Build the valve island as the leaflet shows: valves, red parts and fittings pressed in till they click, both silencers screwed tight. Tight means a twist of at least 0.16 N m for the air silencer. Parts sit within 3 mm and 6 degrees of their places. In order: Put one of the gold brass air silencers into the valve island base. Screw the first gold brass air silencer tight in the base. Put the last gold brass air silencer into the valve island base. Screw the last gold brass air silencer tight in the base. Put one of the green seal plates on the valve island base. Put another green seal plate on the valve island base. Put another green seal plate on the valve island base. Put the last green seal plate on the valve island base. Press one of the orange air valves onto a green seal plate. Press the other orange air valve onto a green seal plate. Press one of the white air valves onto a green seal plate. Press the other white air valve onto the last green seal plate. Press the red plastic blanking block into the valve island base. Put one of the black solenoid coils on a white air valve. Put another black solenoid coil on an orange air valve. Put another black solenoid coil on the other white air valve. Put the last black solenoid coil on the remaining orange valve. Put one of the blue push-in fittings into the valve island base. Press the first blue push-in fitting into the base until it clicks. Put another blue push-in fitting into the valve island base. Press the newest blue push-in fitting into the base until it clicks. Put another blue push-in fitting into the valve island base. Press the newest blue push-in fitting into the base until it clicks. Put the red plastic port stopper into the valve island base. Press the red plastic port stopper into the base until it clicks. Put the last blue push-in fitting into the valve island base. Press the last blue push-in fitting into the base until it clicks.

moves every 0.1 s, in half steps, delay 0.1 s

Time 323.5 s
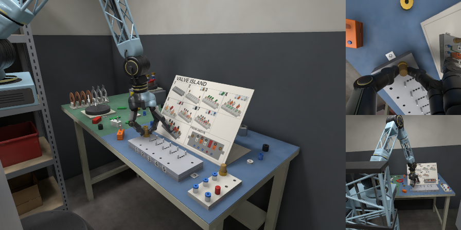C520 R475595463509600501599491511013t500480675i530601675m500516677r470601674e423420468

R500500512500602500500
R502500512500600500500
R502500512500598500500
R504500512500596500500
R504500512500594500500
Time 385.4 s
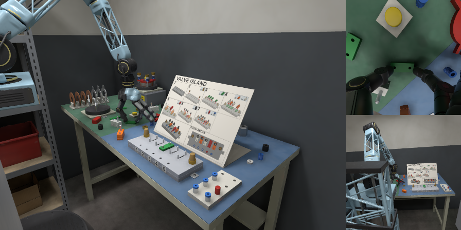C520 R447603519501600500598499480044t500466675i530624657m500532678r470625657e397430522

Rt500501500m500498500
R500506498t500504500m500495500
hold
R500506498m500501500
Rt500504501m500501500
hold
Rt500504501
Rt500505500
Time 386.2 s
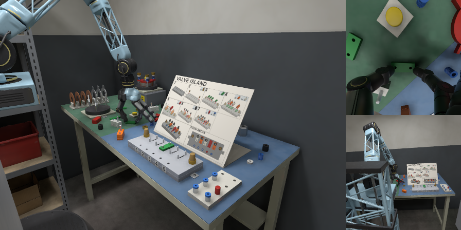C520 R447603519500600500598500480041t500469676i530624657m500533678r470625657e397430521

R504508498t500505500
Rt500506500
R504506498
hold
Rt500505500
R502506500t500505500
Rt500505500
R502504498t500503499m500494498r500499500
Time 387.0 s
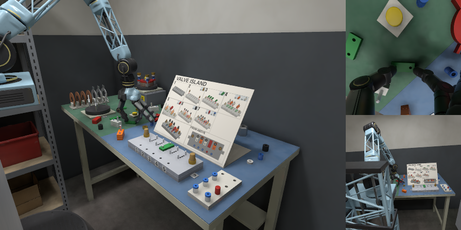C520 R447603518500600500598500480037t500473676i530624657m500533678r470625657e397430521

R502502498t500508497i500494505m500484496r500496503
R502500500t500514495i500493506m500475492r500493506
R500494500t500515494i500492506m500475492r500492506
R500480498i500492506r500492506
R501460496500502500500i500492506r500492506
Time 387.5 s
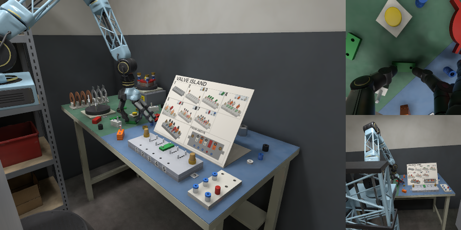C520 R448603518501600500598499480033t500474676i530618662m500531678r470618662e396429521

R508440487500512500500i500492505r500492505e457466492
R516426472500524500500i500492505r500492505e454464488
R533432443500548500500i500492505r500492505e472474486
R548448419500570500500i500492505r500492505e496488488
R556468404500584502500i500492504r500492504e518506496
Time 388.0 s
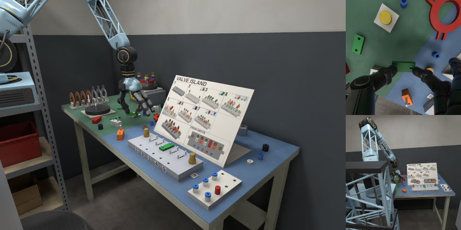C520 R452586510502600500590498456033t500474676i530605671m500531678r470605671e388421517

R558478402500586502500i500493503r500492504e531518502
R558486402500584502500i500494503r500494503e537526507
R558490404498584500500e543532506
R558492404498584500500e549536506
R556494404498584500500e553540503
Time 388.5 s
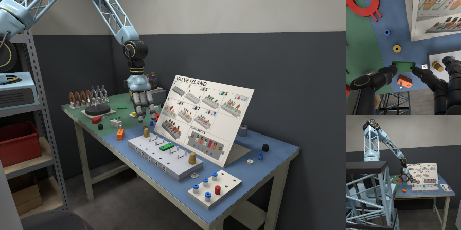C520 R467582485500600500533500406033t500474676i530595676m500531678r470595676e398427518

R558498402498584500500e559546502
R558500404498584500500e563550500
R558502404498584498500e566554495
R556506404498582498500e567556491
R551514411498576500500e571560485
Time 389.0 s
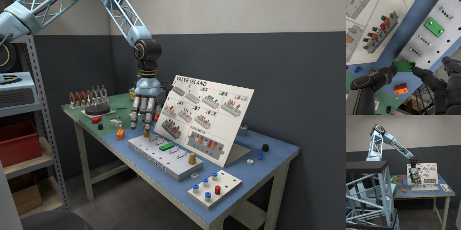C520 R482581460499600499458499409033t500474676i530595676m500531678r470595676e415441517

R545522424500566500500e564558484
R530534450500544498500
R513536476498520498500
R503524494498506498500
hold
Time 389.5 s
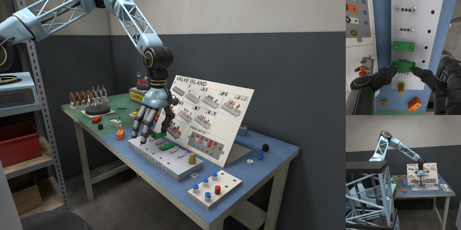C520 R490588446498600499425498434033t500474676i530595676m500531678r470595676e426452514

hold
hold
hold
hold
R498500500
hold
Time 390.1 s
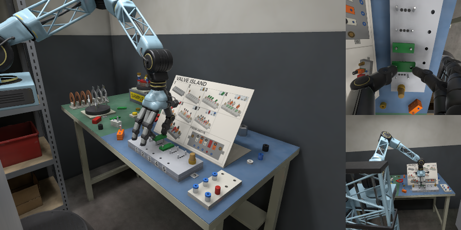C520 R490589446499600498425498434033t500474676i530595676m500531678r470595676e426452514

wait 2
R500502502
R502504502500500498500
R502506502
R502508502500502498500
R500510500
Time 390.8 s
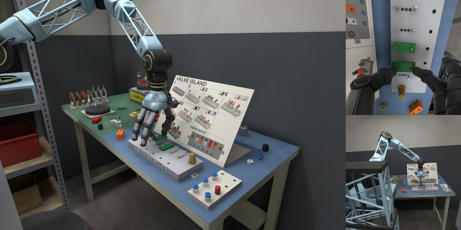C520 R490589446500600498425499434033t500474676i530595676m500531678r470595676e426452514

R500512500
R500512500
R500510500
R500510500
hold
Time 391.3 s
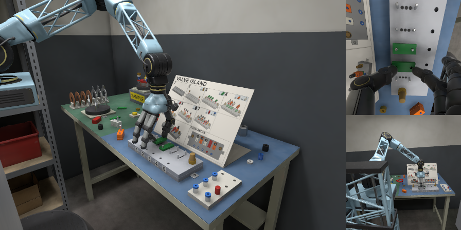C520 R490593446500600498425499434033t500474676i530595676m500531678r470595676e427454514

R500504500
hold
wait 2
R500502500t500510496i500506497m500481494r500506497
Rt500500499i500517491m500491498r500517491
R500500500t500493500i500522486m500500501r500521487
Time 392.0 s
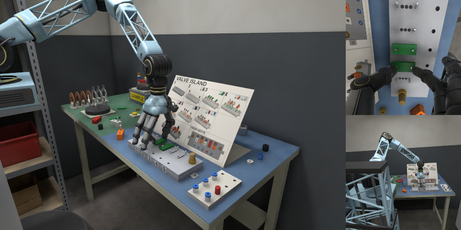C520 R490594446500600498425499434033t500474675i530598675m500531678r470598675e428454514

R500496500t500491500i500517489m500502500r500518488
R500492502t500492501i500514489r500514489
R497474504500498500500t500496500i500510492m500502500r500510492
R492456513500492500500i500506495
R473448542500476500500e448454521
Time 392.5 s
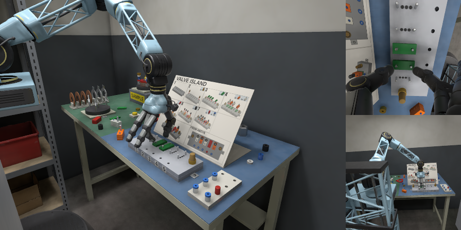C520 R490590447500600498425499434043t500466676i530624658m500532678r470623658e425450515

R455454572500458500500e427446532
R439468601500444502500e412442536
R432482612500438502500e409444532
R430492616500436502500e409450530
R430494616500436500500e412454524
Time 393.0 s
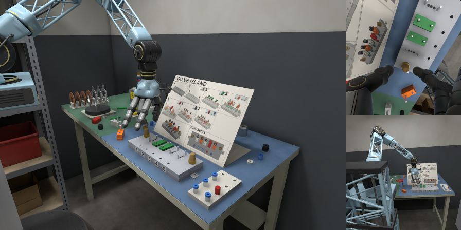C520 R477581469501600499460499408044t500466675i530625657m500532678r470625657e403436523

R430498616500436502500e416458519
R430500616500436502500e419464517
R433502618500436502500e423468514
R433502618500436502500e427472512
R433502618500436500500e433476509
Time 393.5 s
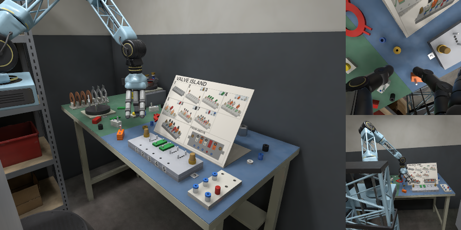C520 R459581499501600499518498402044t500466675i530625657m500532678r470625657e382427527

R435504617502436500500e437482508
R435504619502436502500
R437504619500436502500
R437506619500436500500
R437508619500436500500
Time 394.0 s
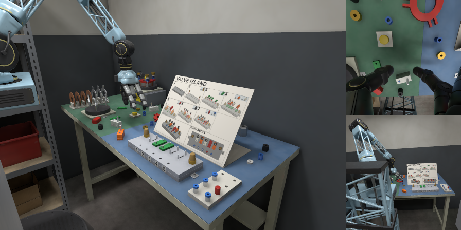C520 R442582530501600499569498428044t500466675i530625657m500532678r470625657e366424530

R439508621502436502500e456506518
R441508623502438502500e460512521
R445510622502438500500
R449514622500438500500
R457520617500442500500
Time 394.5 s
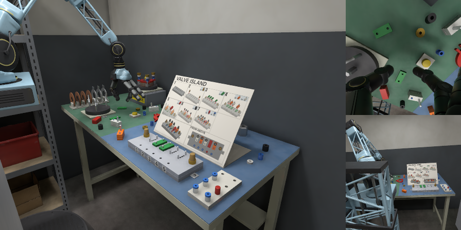C520 R426585562502600499598498478044t500466675i530625657m500532678r470625657e356427536

R466528607502448500500
R482536575502464500500
R496540543502482500500e510536527
R502528516e508522517
Ri500502498e507506505
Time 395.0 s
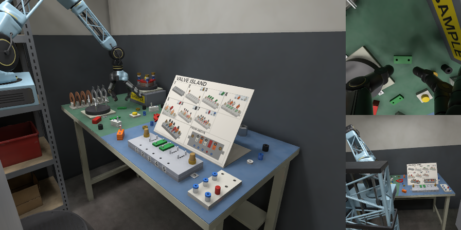C520 R420593582502600499599498511044t500466675i530623659m500532678r470625657e355436543

R504498499502500502500i500502498
hold
hold
R501520496500498500500
R503540494
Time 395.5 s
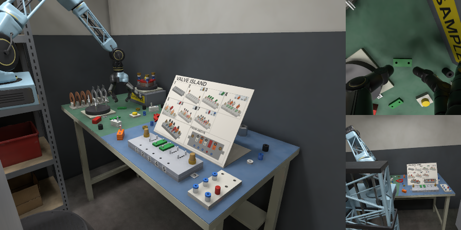C520 R420593582502600500599498511044t500466675i530622660m500532678r470625657e357436543

R503552494i500505495
R501546496i500503498
R500528498i500505496
Ri500502498
Rt500500501i500502498
